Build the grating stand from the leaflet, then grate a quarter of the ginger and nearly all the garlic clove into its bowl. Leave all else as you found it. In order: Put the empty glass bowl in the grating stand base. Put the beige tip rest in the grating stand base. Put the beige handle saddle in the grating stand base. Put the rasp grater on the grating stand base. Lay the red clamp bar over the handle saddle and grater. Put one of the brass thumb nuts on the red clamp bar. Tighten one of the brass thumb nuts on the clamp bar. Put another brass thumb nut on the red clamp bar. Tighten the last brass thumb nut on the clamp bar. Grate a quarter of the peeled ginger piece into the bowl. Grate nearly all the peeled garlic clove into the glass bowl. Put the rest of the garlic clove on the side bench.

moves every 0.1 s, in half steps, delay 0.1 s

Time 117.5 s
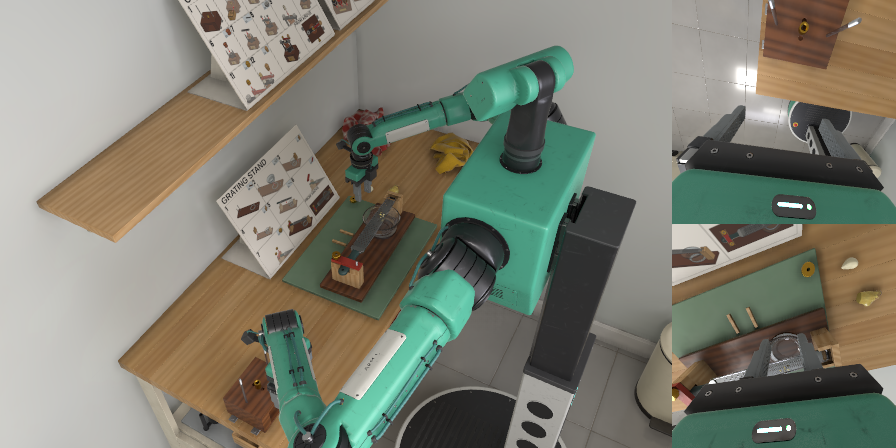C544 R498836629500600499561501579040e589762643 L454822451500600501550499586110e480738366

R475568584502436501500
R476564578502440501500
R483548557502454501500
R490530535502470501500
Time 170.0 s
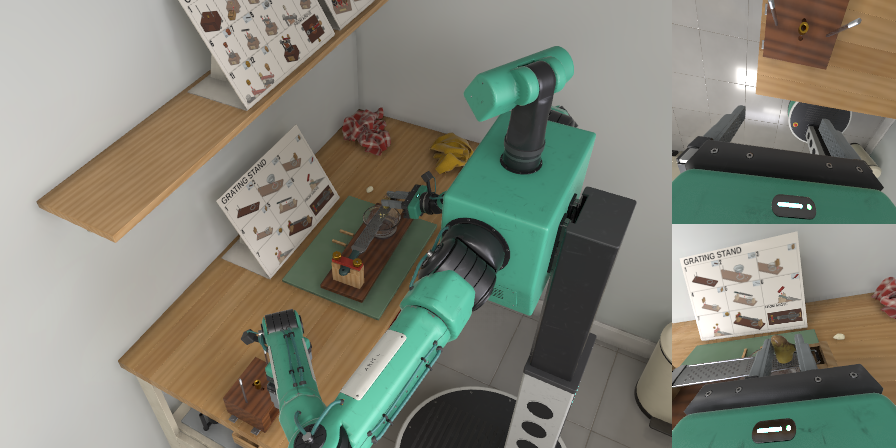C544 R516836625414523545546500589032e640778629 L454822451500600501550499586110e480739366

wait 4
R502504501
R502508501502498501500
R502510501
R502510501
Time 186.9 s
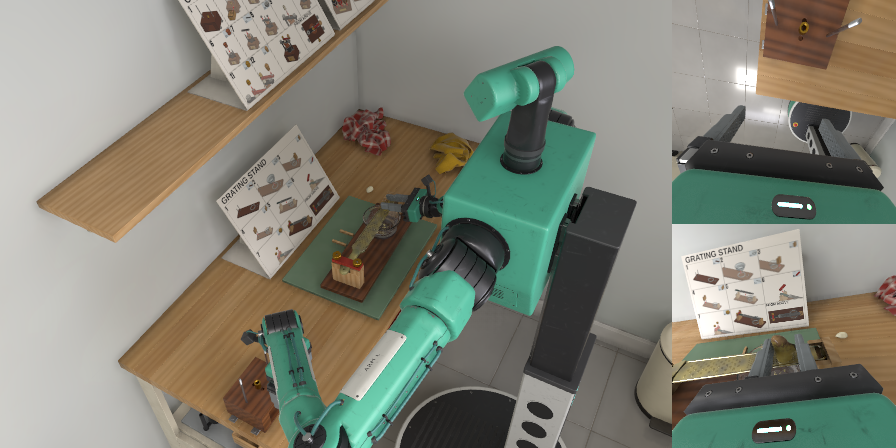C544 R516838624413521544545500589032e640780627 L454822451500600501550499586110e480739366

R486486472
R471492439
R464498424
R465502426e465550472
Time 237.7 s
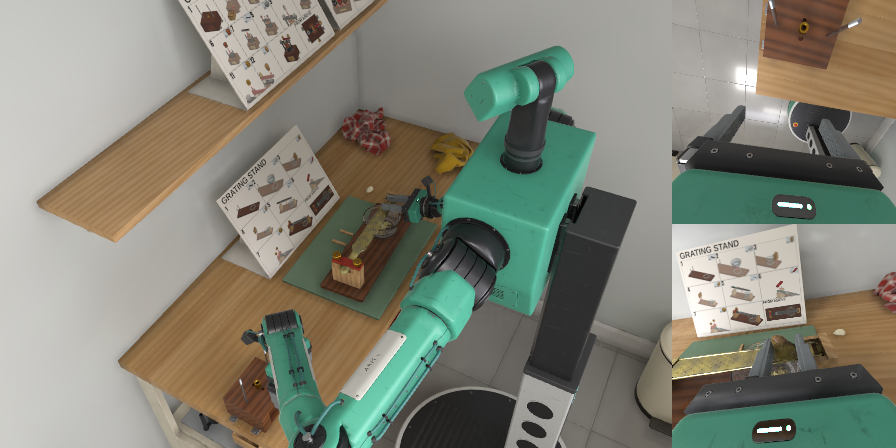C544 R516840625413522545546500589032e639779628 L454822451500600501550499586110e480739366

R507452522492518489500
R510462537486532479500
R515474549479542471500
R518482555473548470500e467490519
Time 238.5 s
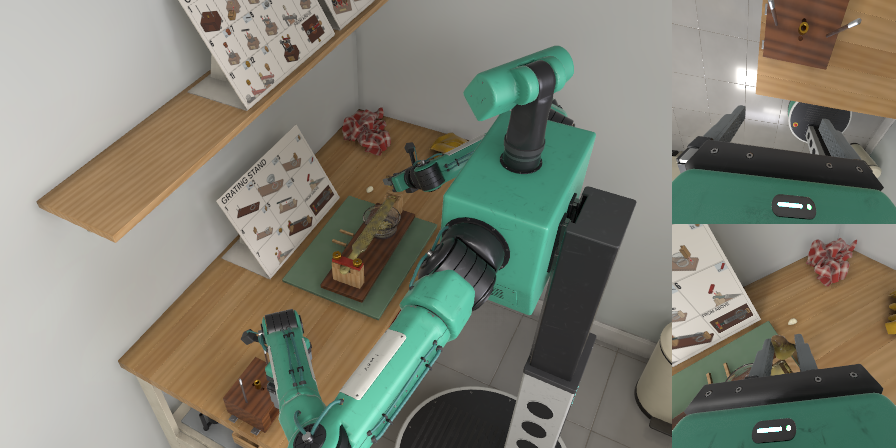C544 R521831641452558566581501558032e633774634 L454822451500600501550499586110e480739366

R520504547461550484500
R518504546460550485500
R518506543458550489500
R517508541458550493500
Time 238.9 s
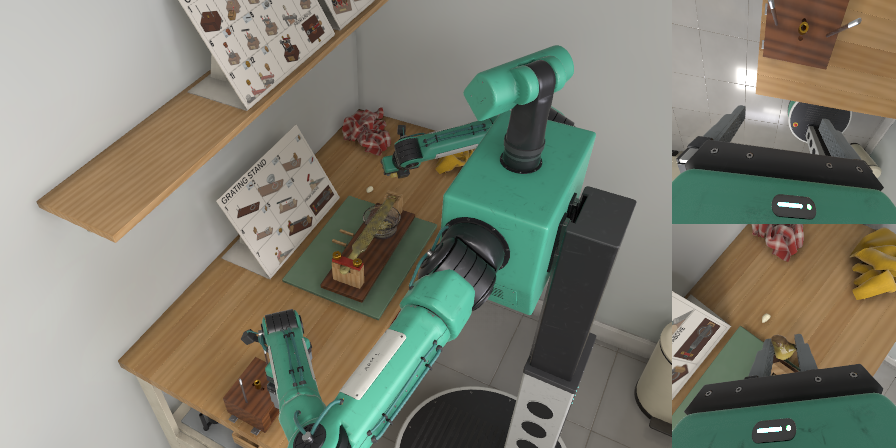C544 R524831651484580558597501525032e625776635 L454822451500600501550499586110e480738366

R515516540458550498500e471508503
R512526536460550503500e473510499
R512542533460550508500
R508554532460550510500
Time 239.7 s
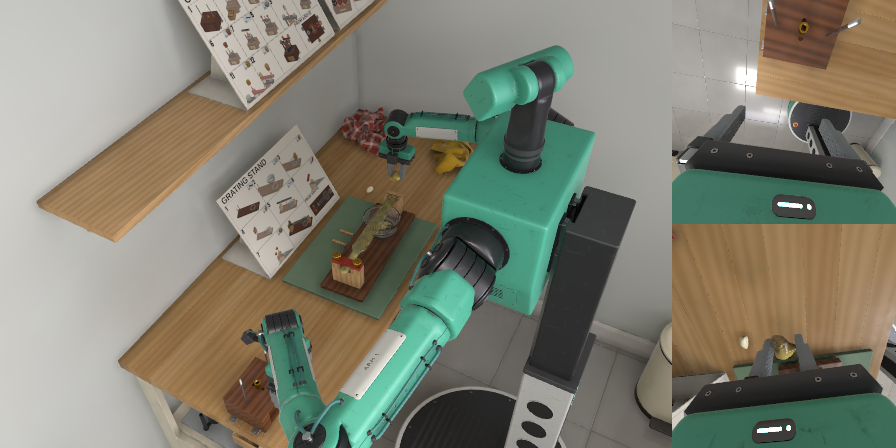C544 R528850666500600501588500453032e615784632 L454822451500600501550499586110e480738366

R499556518480532516500
R501534512489520512500
R502514505496510507500
R502504501
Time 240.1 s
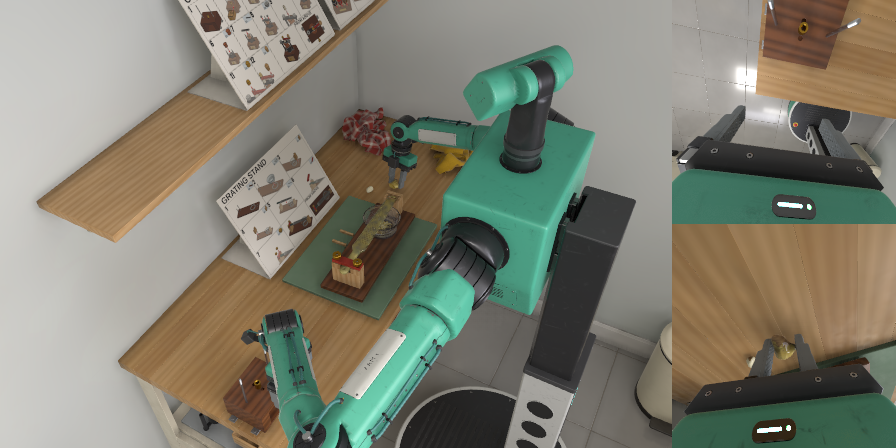C544 R527863670487598486574500433032e611789628 L454822452500600501550499586110e480738366

R503500499500500500500
hold
hold
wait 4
R500508500
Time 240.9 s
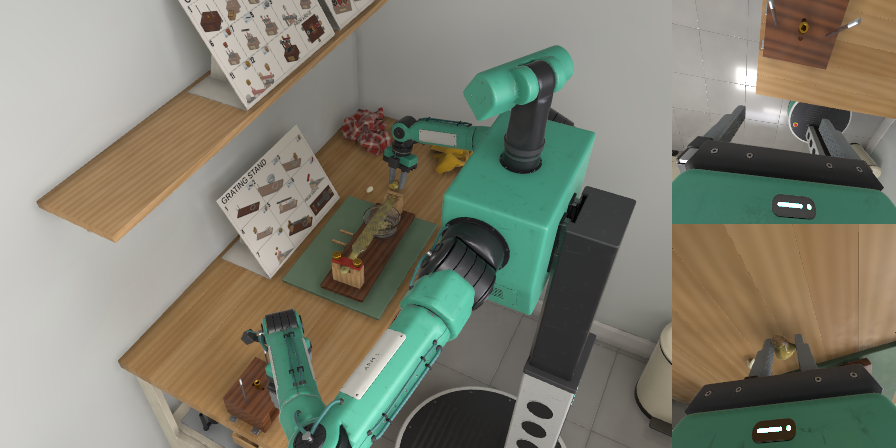C544 R528863671486598485573500432032e611790627 L454822451500600501550499586110e480738366

R501518498
R501522498
R503520499500502500500
R503512499
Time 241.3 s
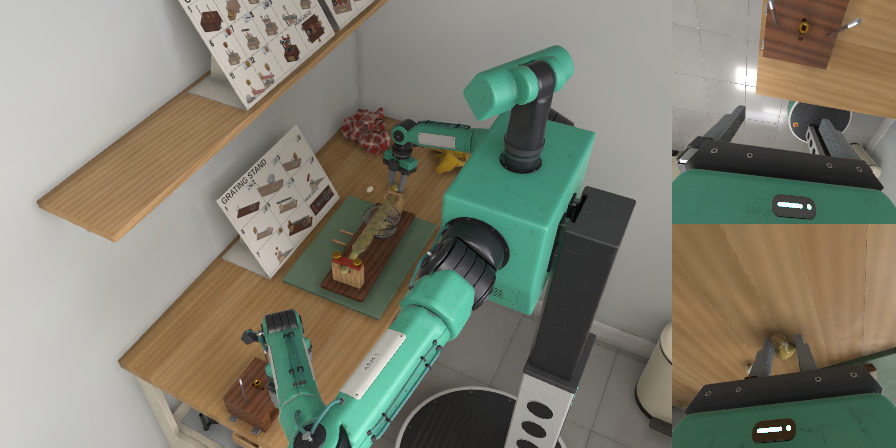C544 R527867671486598485573500432032e610790627 L454822451500600501550499586110e480738366

hold
hold
hold
R501498498500500500516
hold
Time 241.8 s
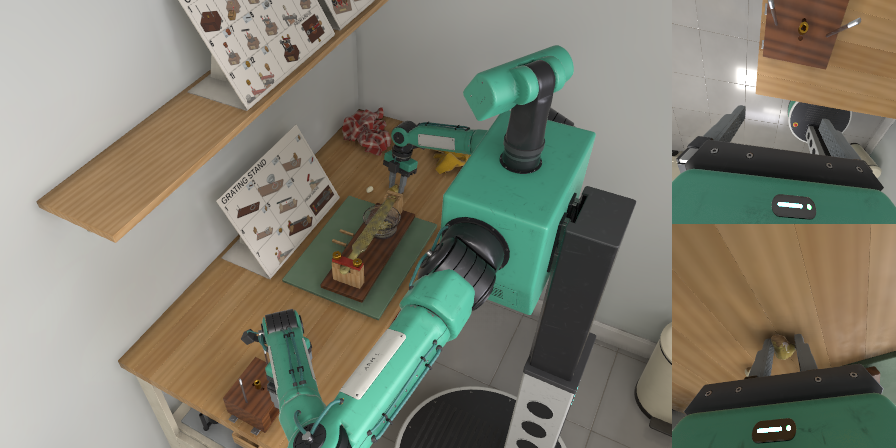C544 R528868671486598485573500431032e610791626 L454822451500600501550499586110e480738366

hold
hold
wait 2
R503478499
R500458500500496500488
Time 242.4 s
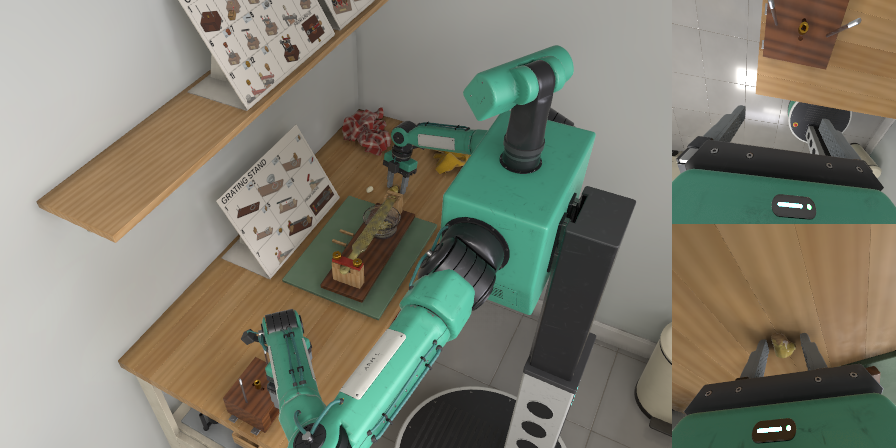C544 R527868671486598485573500431048e610791626 L454822451500600501550499586110e480738366

R496458498500478500500
R493472496500460500500
R490486497500446500500
R488494498500440500500
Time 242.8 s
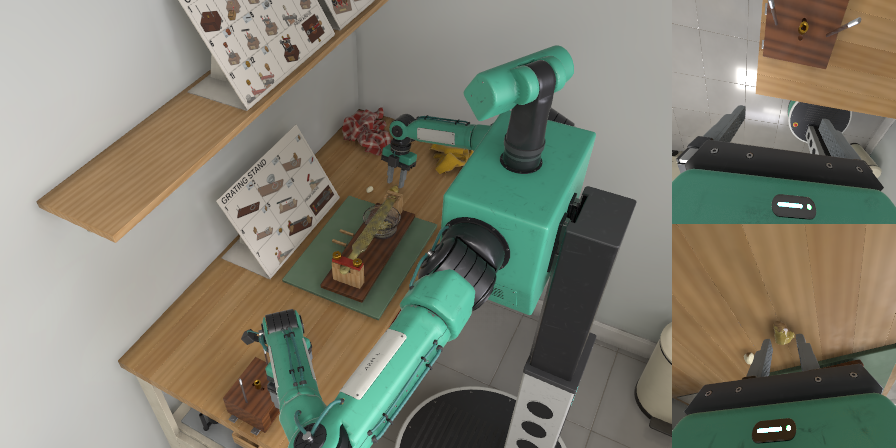C544 R527862670487598484579500439036e610789628 L454822451500600501550499586110e480738366

R487498495500436500500
R488498496501436498500
R488498496503436499500
R488496498502436501500e463484510
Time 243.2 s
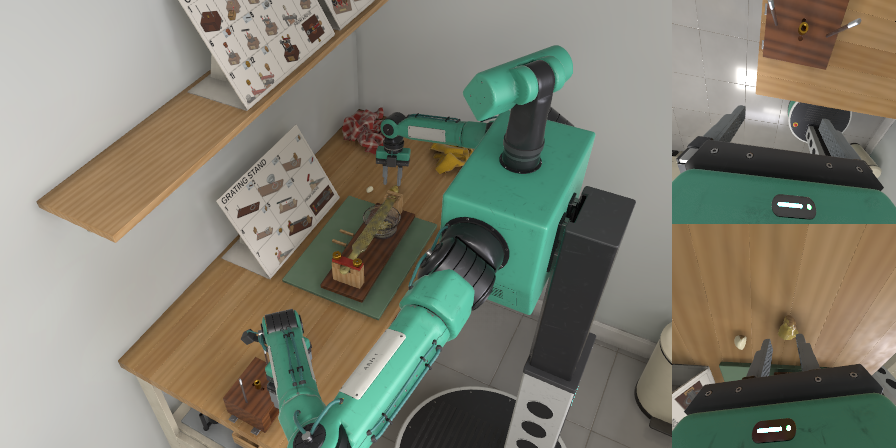C544 R524861670497598481599500485036e602786630 L454822452500600501550499586110e480738366

R488496498502438501500e465484511
R487498500500438500500
R488500498500436500500
R487496500502436501500
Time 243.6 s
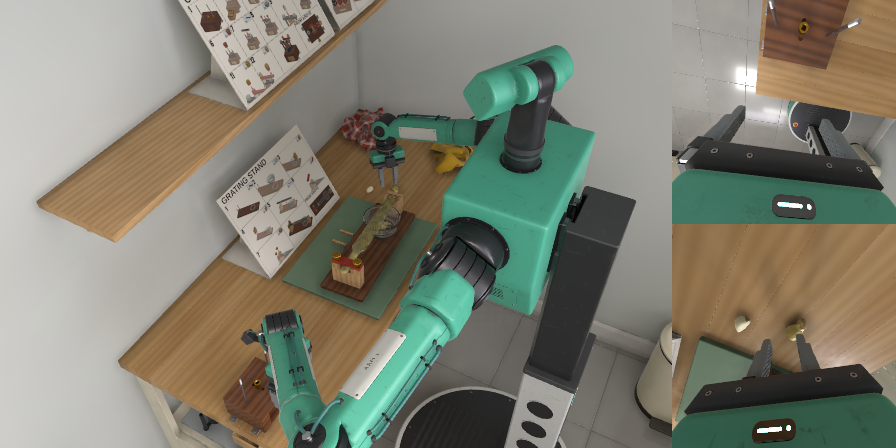C544 R521861669505598482595501531036e596784632 L454822451500600501550499586110e480738366

R488496498502436501500
R488498498502438501500
R487498500502438501500
R487498500500436500500
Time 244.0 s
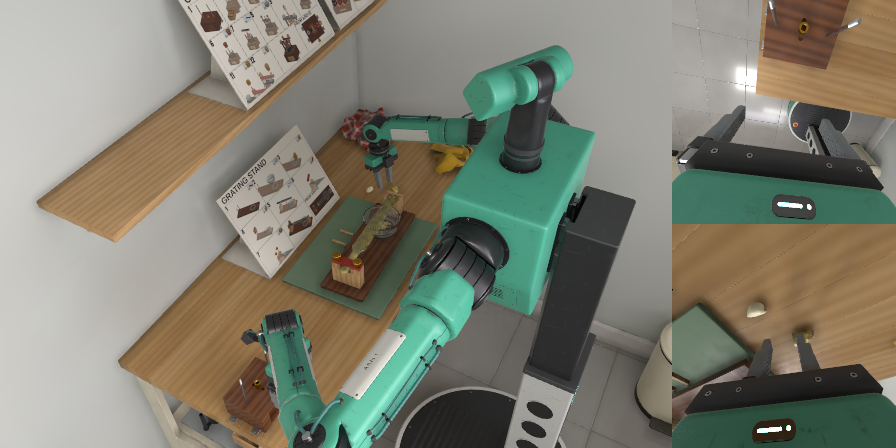C544 R517860669511599488571501571036e591782632 L454822451500600501550499586110e480738366

R485498499500436500500
R485498499502436501500
R485498499501436503500
R486496501499438502500
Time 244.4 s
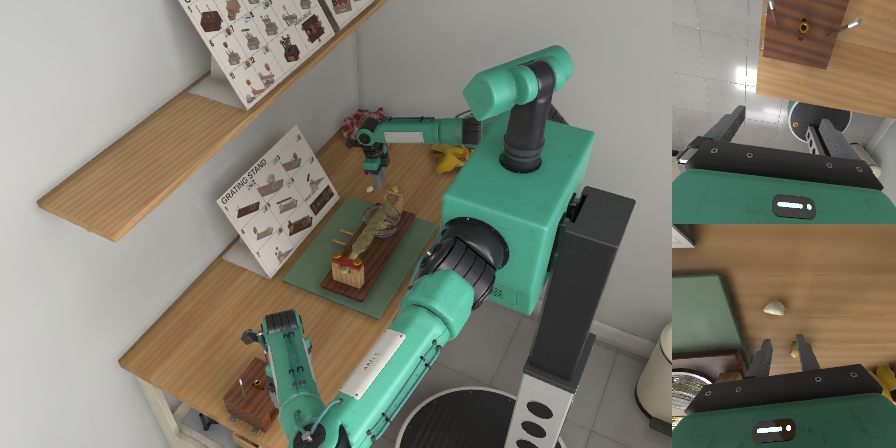C544 R514861669515599495531500595036e587781632 L454822451500600501550499586110e480738366

R486498501499438502500
R484498500499436502500
R484498500501436503500e492488507
R482496499501436503500
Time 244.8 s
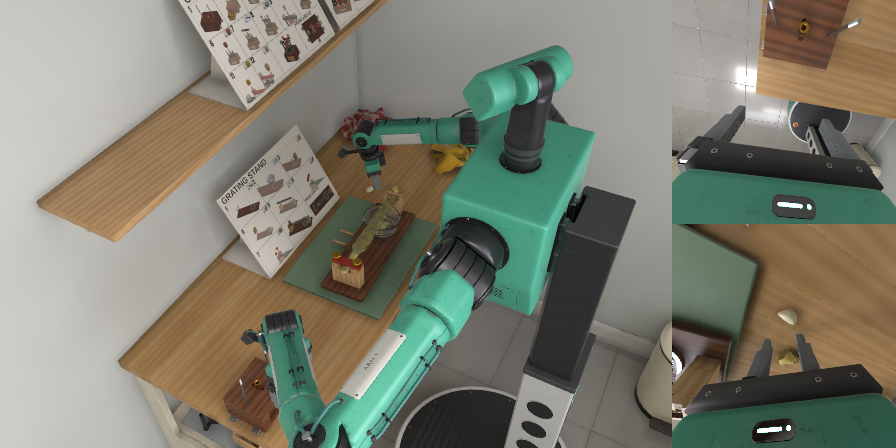C544 R510860670515599502485501599036e585780633 L454822451500600501550499586110e480738366

R484496500500438500500
R485498499500438500500
R483498498499438502500
R485498499499444502500
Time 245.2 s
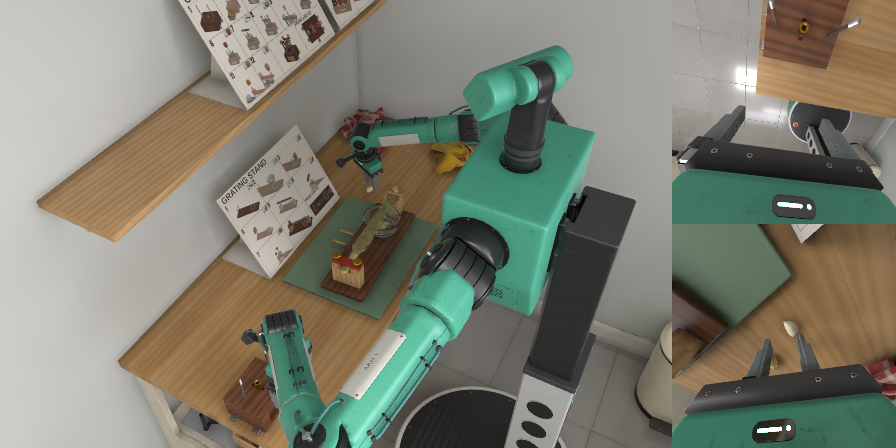C544 R507860670512599508447500585036e584777634 L454822451500600501550499586110e480738366

R489498499499464502500
R498498499500484500500
R503500499500496500500
hold
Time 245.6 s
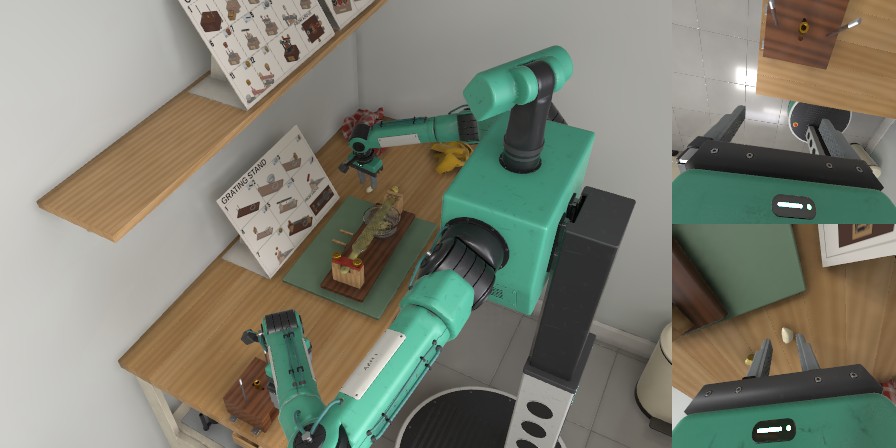C544 R504860670508599511421500562036e584777634 L454822451500600501550499586110e480738366

R503498499
hold
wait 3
R498508504
R496520507500502500500
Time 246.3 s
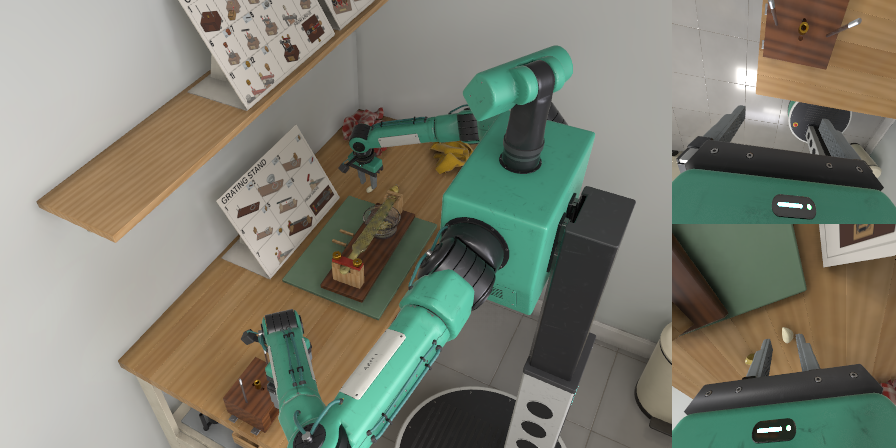C544 R504860670508599511421500562036e584777634 L454822451500600501550499586110e480738366

R495528504
R498532504
R500528500
R503520499
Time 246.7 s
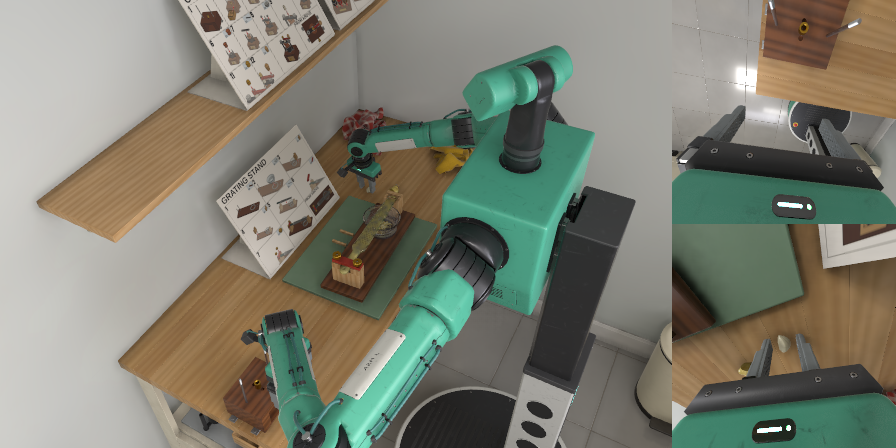C544 R503867671509599511422500562036e580779632 L454822451500600501550499586110e480738366

R504510497
hold
hold
R502498501500500500464
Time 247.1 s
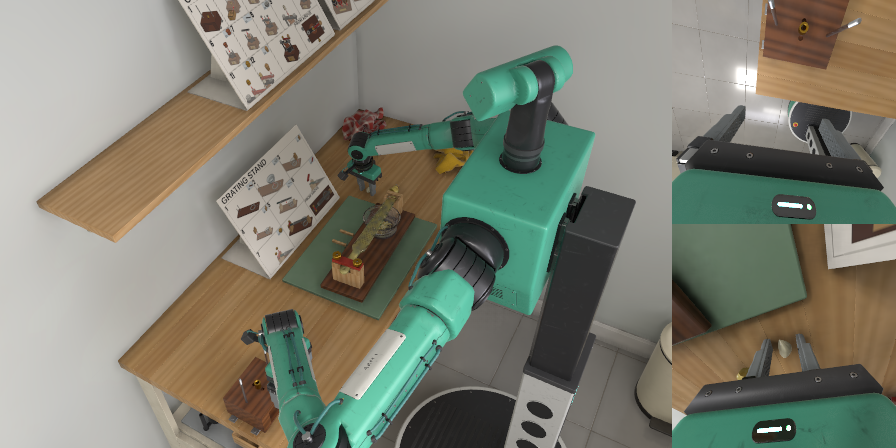C544 R503869671508599511422500562036e579780631 L454822451500600501550499586110e480738366

hold
hold
hold
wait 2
R503478499
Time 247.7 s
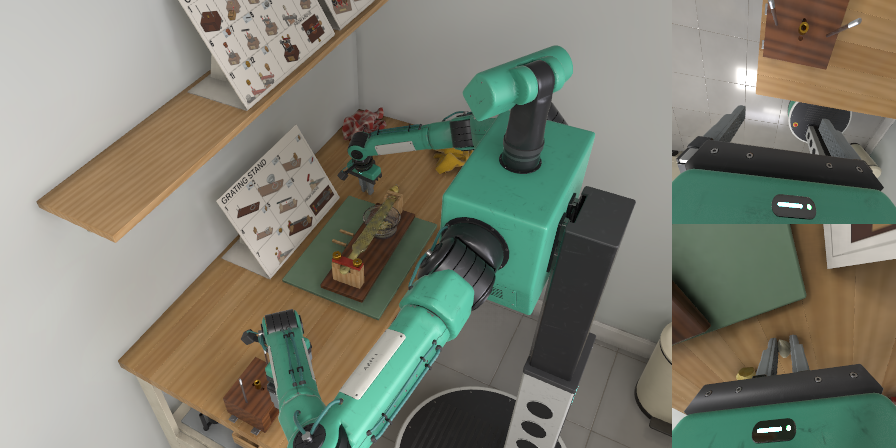C544 R503869671509599511422500562018e579780631 L454822451500600501550499586110e480738366

R505458496499502502500
R511446483490514510500
R523446469478526520500
R531446460471534528500
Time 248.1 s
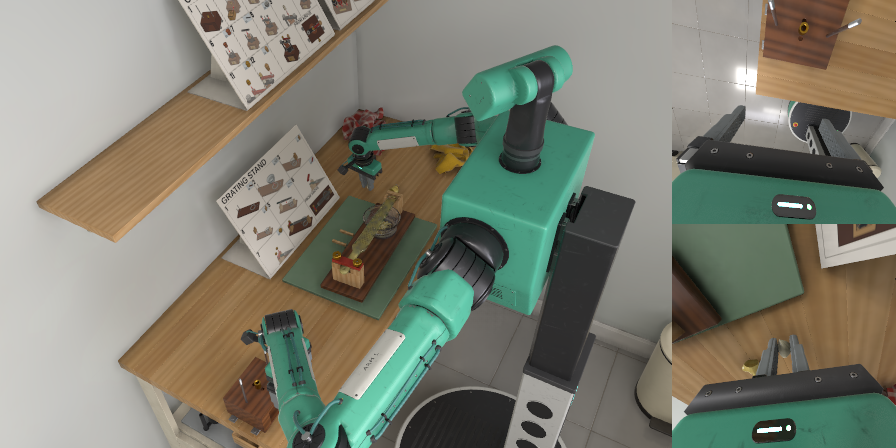C544 R503863670507599510423499564018e584778634 L454822451500600501550499586110e480738366

R533448452470538534500e604490517
R531450451471540537500
R530448453474540540500
R530448453477542542500
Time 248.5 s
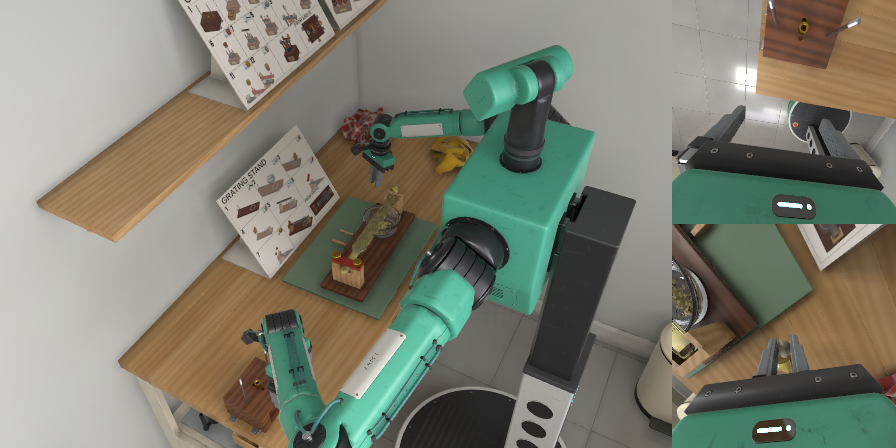C544 R510851660483598490445499583018e606776637 L454822451500600501550499586110e480738366

R529446454479542543500
R526450455483540545500
R519456456486540547500
R511464454491542547500
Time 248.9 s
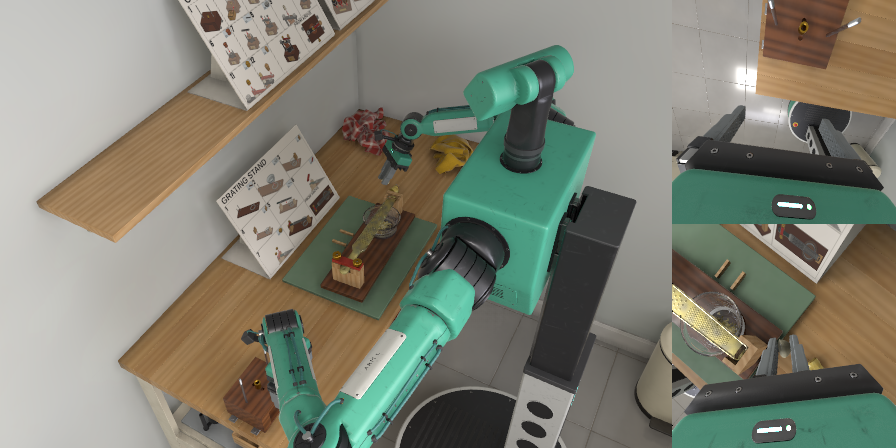C544 R516841651451586486472499596018e631771636 L454822451500600501550499586110e480738366

R505470453495540547500
R499478447498538546500
R493484446499536547500e558598404
R492490448503536545500e551646355
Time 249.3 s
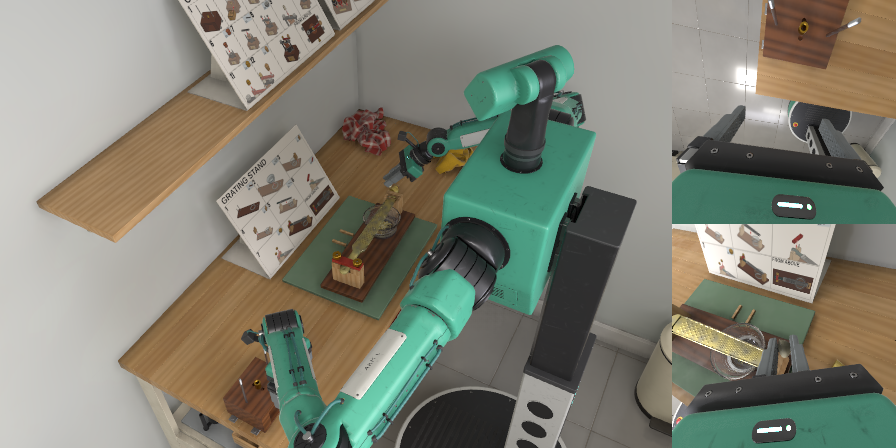C544 R517834641424564501501500600018e647769631 L454822451500600501550499586110e480738366

R497496455507538542500e534656323
R499502461510538540500e510646303
R499512463512536536500e488630291
R499518463512532533500e467604296
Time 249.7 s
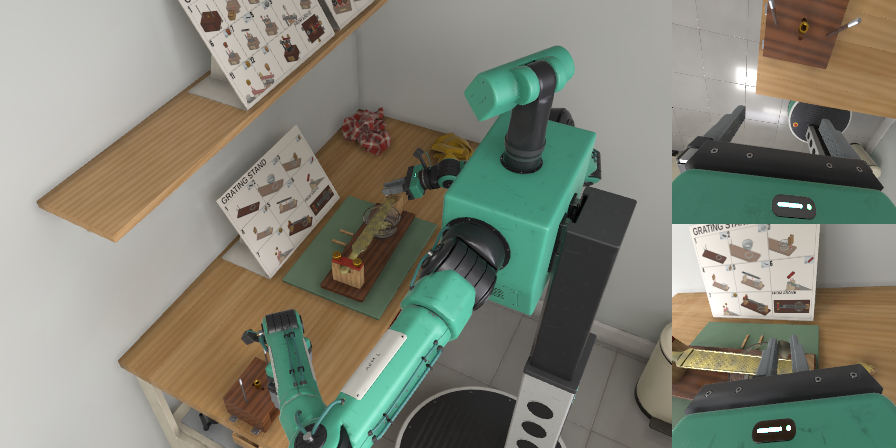C544 R516833632411538525527501596018e655798598 L454822451500600501550499586110e480739366

R500518470511526526500e459570331
R501514480508518515500e464542381
R503506490505510507500
R504504497
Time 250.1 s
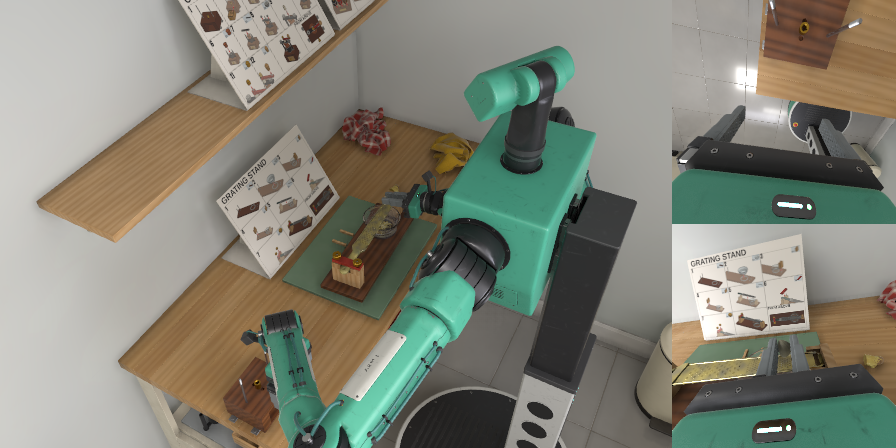C544 R516836625412519543544500590018e648813564 L454822451500600501550499586110e480739366

hold
R502500501499500502500
hold
hold
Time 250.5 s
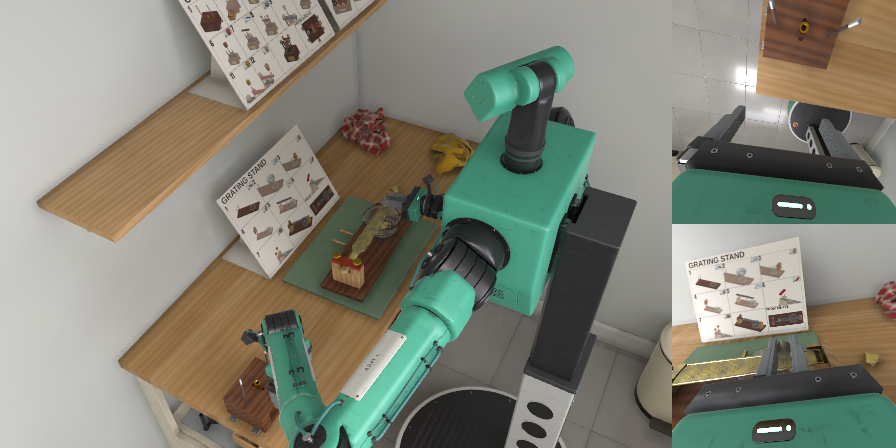C544 R516837625412517545546500589018e647815560 L454822451500600501550499586110e480739366

hold
hold
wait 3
R504504502
R504510505
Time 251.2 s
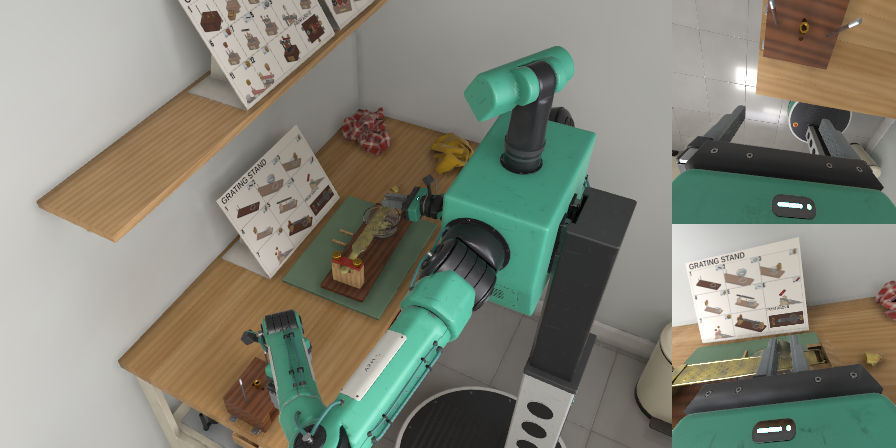C544 R516837625412517545546500589018e647815560 L454822451500600501550499586110e480739366

R503512506
R503512506
hold
R504502502
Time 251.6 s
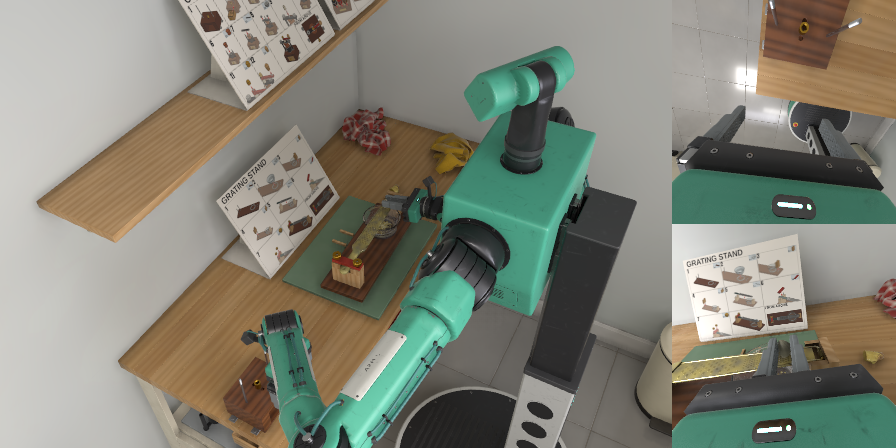C544 R516839626412517545546500589018e647815560 L454822451500600501550499586110e480739366

hold
hold
R504496502
R502490496
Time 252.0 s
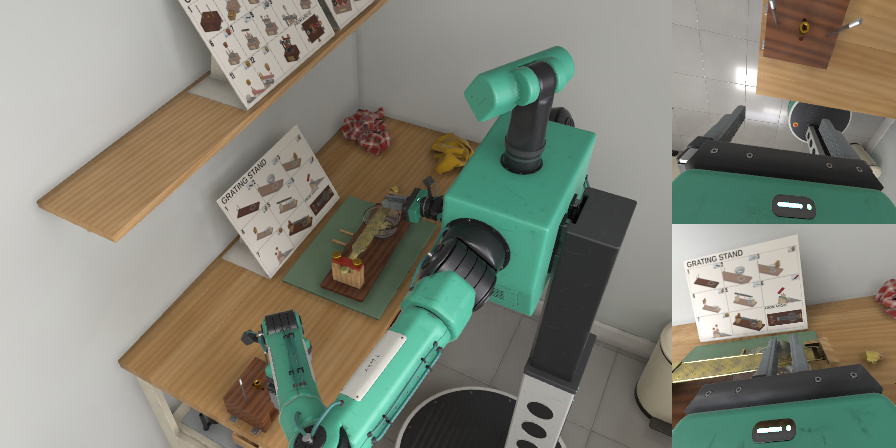C544 R516839626412517545546501589018e647815560 L454822451500600501550499586110e480739366

R487488470
R470494438
R462498423
R465500426
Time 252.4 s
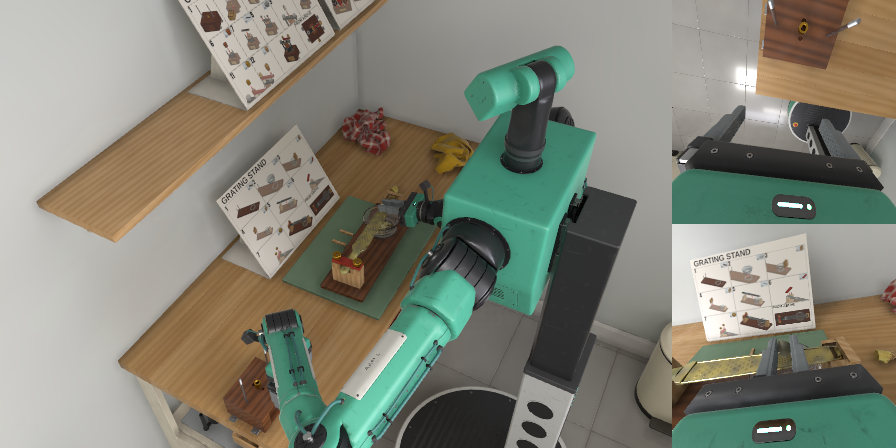C544 R513838620412517545546501589018e644816555 L454822452500600501550499586110e480739366

R479508455
R494514486
R508510511
R515506524
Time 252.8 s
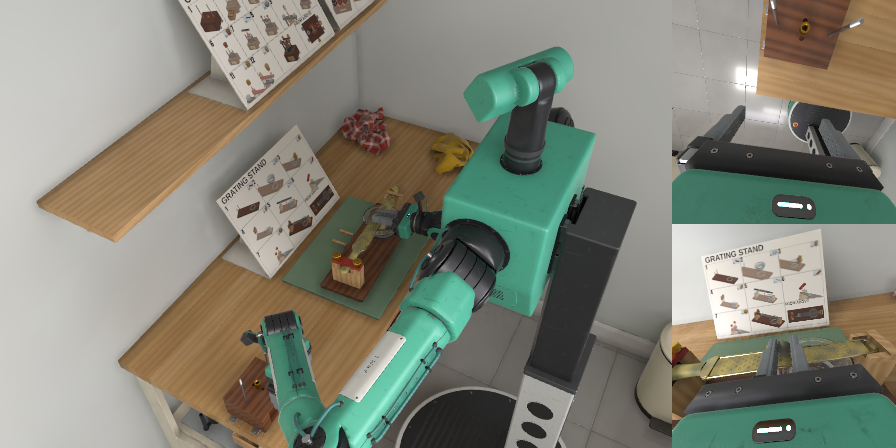C544 R507839610412517545546500589018e639818545 L454822451500600501550499586110e480739366

R518506530
R518506530
R518504530499502497500
R518504530
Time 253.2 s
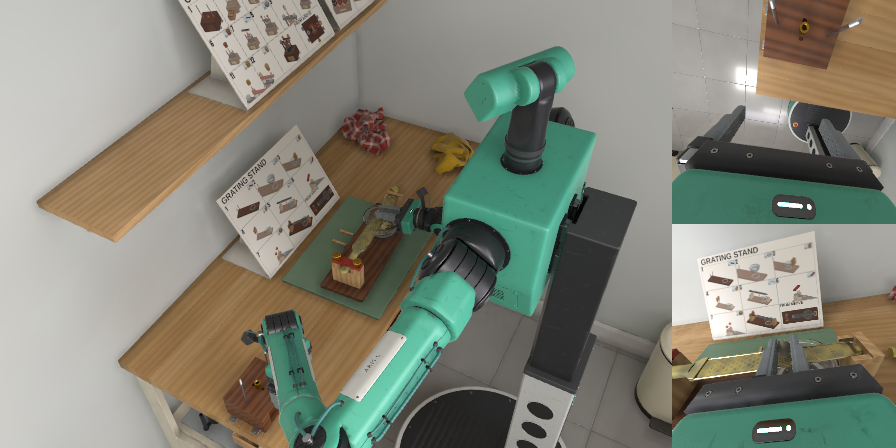C544 R510839614412516545546501589018e641817550 L454822451500600501550499586110e480739366

R519504528
R519504528
R518504530
R518502530
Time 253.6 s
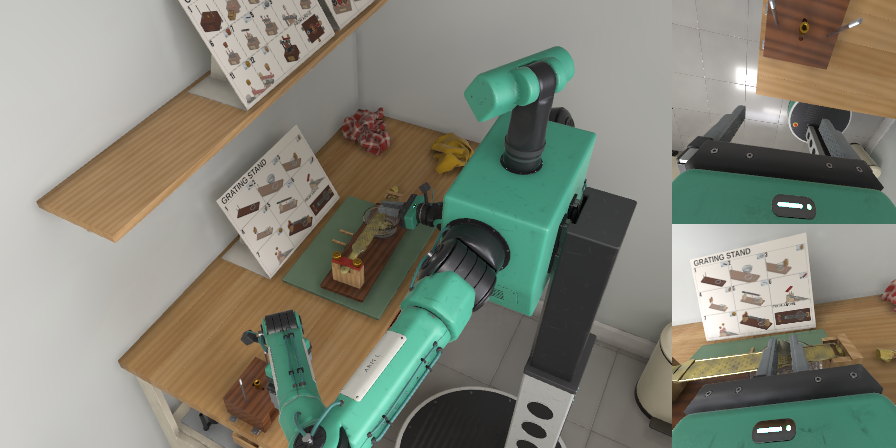C544 R513839621412516545546500589018e644816554 L454822451500600501550499586110e480739366

R516502529
R515502526
R511494517
R505488503
